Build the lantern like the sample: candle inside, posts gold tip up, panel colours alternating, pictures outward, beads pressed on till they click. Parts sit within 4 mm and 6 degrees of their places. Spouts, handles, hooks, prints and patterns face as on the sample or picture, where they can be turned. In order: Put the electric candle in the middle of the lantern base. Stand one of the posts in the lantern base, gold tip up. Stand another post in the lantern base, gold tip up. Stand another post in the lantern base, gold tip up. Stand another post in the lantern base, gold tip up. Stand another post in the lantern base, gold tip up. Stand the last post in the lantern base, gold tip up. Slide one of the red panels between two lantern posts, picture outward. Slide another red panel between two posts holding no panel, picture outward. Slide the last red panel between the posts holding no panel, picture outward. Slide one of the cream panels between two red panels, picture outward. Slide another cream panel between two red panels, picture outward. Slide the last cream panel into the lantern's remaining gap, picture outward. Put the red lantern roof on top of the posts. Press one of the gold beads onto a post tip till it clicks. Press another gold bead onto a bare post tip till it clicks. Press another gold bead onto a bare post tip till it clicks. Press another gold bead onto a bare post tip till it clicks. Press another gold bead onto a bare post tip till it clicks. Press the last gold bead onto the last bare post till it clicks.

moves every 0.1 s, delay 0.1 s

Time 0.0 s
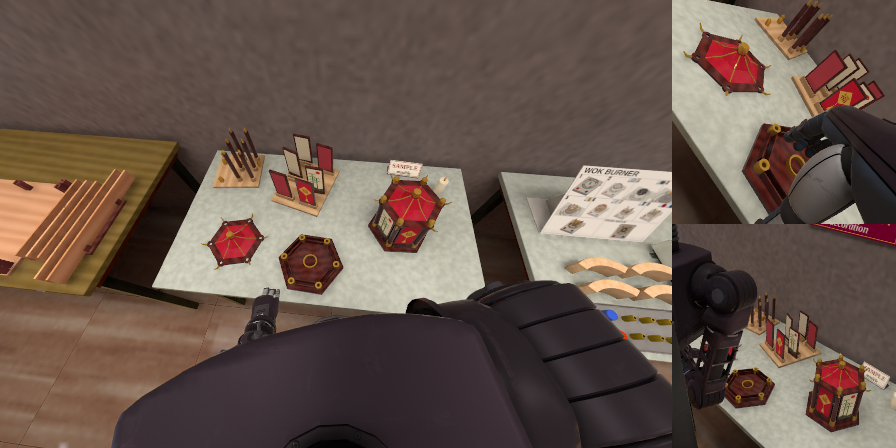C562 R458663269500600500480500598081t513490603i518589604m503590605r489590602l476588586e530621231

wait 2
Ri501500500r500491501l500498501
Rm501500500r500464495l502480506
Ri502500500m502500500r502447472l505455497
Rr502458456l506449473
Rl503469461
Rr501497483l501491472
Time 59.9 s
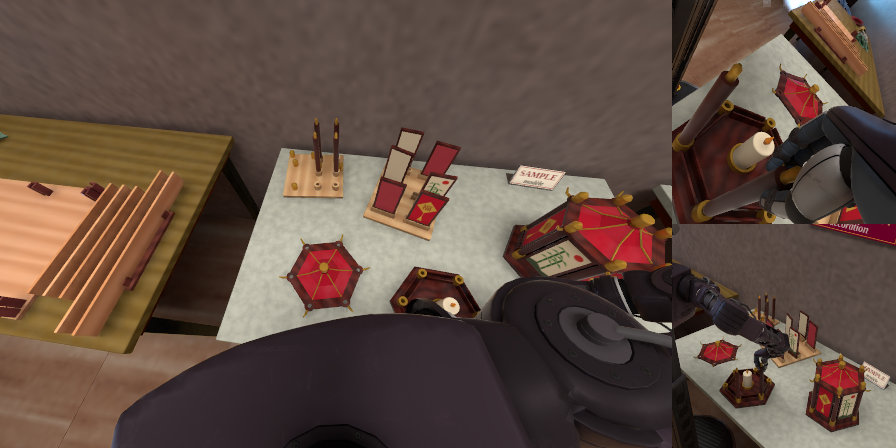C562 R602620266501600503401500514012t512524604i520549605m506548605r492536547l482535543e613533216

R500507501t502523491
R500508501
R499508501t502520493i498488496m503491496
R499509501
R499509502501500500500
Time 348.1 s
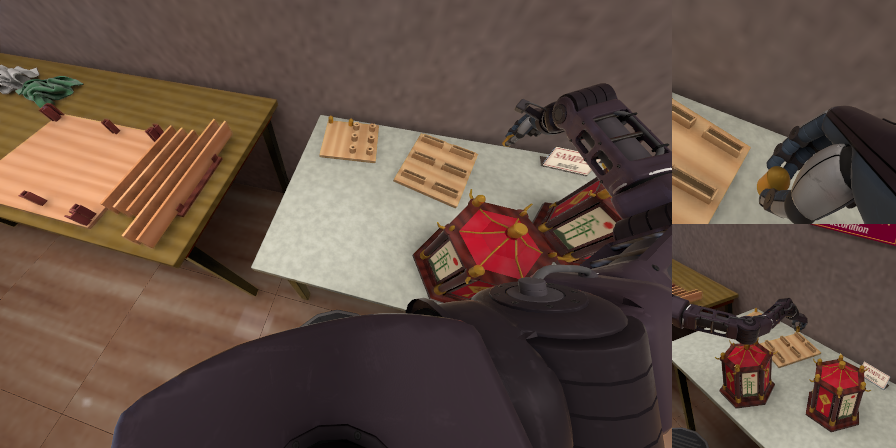C562 R625604369490599513553494585014t513524604i521551605m505551605r491536547l482535542e614559275

R505494459500481501500e507436478
R503494459500481500500
R502494458500482500500
R499496458500482500500
R494496458500481501500
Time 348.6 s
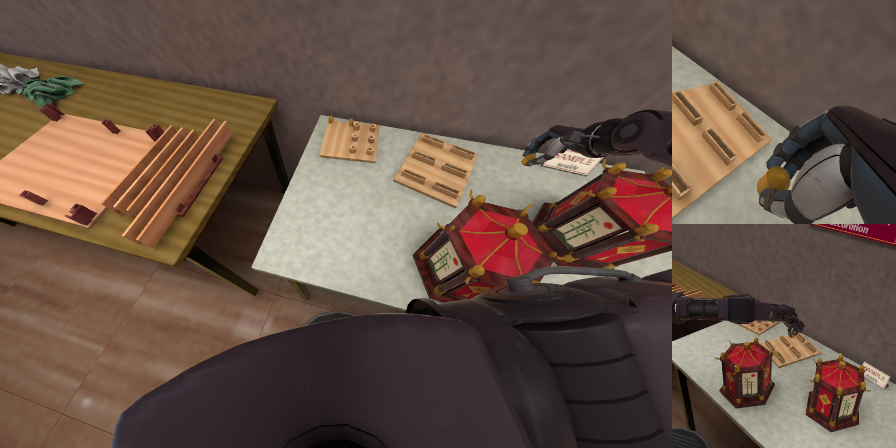C562 R627601348486599509521494598014t513524604i521551605m505551605r491536547l482535542e618532262

R488496460500480501500
R485497461500480501500
R484498462500481500500
R484499464500482500500
R486502470500484501500
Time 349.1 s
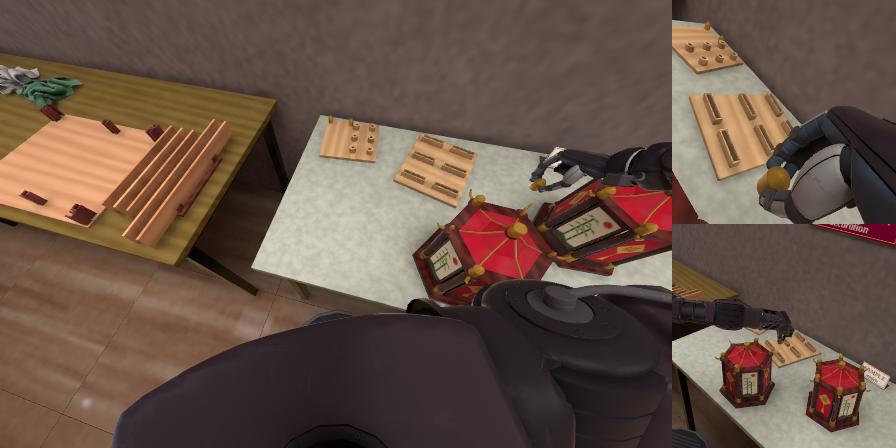C562 R621599328483599504487494599014t513524604i521551605m505551605r491536547l482535542e619529245

R488504476500487501500
R492506485499491500500
R495506491499494500500t500508498i498495499m500497499
R497506496499496500500
R498504499500497500500
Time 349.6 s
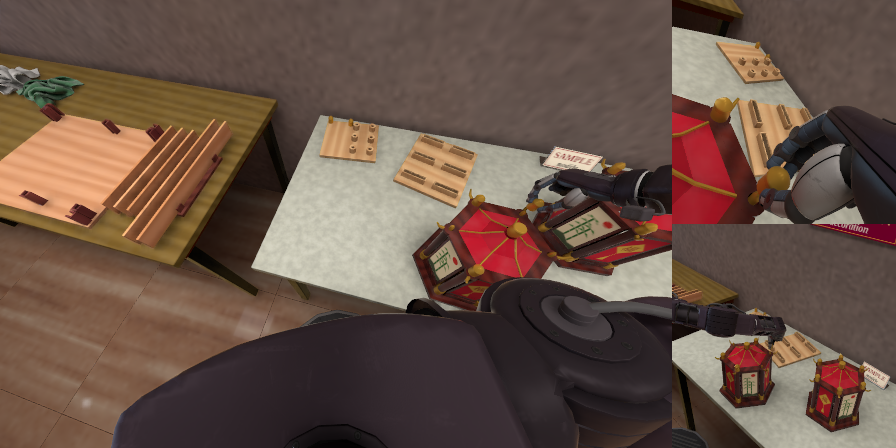C562 R616601317483598501468494594014t513524604i520551605m505551605r491536547l482535542e618531238

Ri499494498
hold
hold
hold
hold
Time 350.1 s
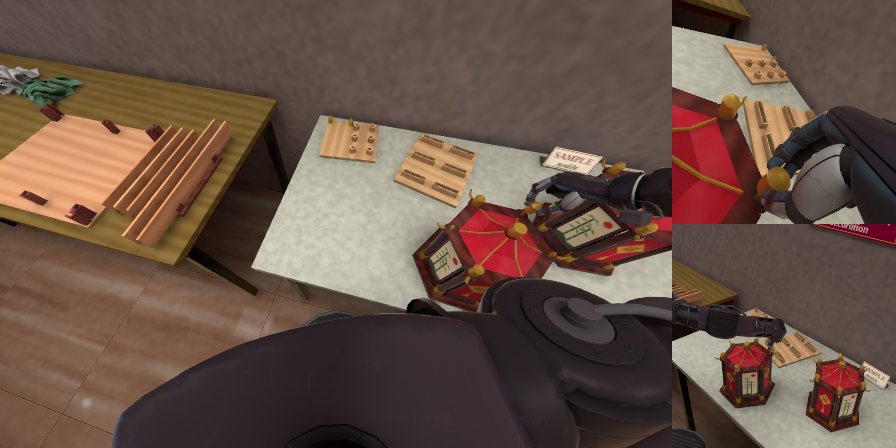C562 R616602316482598500465494593014t512524604i520551605m505551605r491536547l482535542e619532238

R499500502
hold
hold
R498500500
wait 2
R499501501t502513496i499492497m500494497l500500501
R499502501499500500500t502517495i499491497m500492497
